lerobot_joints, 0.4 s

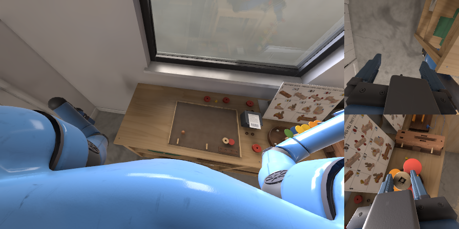R joints 54 36 91 -9 -87 10, 442 -773 1136, 26 -62 -74, -92 -39 1, 42. L joints 60 27 77 0 -104 -60, 341 659 917, 0 0 -100, 0 -100 0, 94. Torso joints 742. Base. Camera 95 10 1650, 47 7 -88, 15 -99 0
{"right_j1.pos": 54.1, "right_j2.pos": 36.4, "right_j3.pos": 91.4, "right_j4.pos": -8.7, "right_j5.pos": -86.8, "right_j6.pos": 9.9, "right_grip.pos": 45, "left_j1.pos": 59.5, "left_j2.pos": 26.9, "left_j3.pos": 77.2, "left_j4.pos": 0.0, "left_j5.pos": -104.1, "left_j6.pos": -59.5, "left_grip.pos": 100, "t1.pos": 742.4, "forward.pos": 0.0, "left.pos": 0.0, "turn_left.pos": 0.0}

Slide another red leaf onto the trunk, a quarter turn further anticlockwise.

{"right_j1.pos": 54.1, "right_j2.pos": 34.2, "right_j3.pos": 89.7, "right_j4.pos": -8.8, "right_j5.pos": -82.8, "right_j6.pos": 10.5, "right_grip.pos": 35, "left_j1.pos": 59.5, "left_j2.pos": 26.9, "left_j3.pos": 77.1, "left_j4.pos": 0.0, "left_j5.pos": -104.0, "left_j6.pos": -59.5, "left_grip.pos": 100, "t1.pos": 742.4, "forward.pos": 0.0, "left.pos": 0.1, "turn_left.pos": 0.0}
